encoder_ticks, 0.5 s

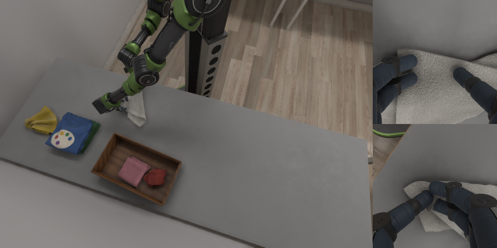R joints -28 -15 97 -17 -92 -59, 322 -82 830, 1 34 -94, 3 94 34, 0, tips 0 -10 145, 12 2 145, -12 3 145. L joints -17 30 30 41 -93 47, 466 4 805, -16 -13 -98, -74 -64 21, 41, tips 0 30 146, 12 -28 146, -12 -28 146. Torso joints 779. Base. Camera 379 646 1835, -18 -29 -94, -86 50 1
1726,1875,3153,1850,1002,1376,0,0,-10,145,12,2,145,-12,3,145,1857,2384,2392,2518,985,2585,41,0,30,146,12,-28,146,-12,-28,146,779,0,0,2048

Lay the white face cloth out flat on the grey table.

1726,1876,3152,1850,1002,1375,0,0,15,131,12,-15,136,-12,-15,135,1835,2337,2483,2481,992,2608,48,0,30,146,12,-33,147,-12,-38,148,779,0,0,2048
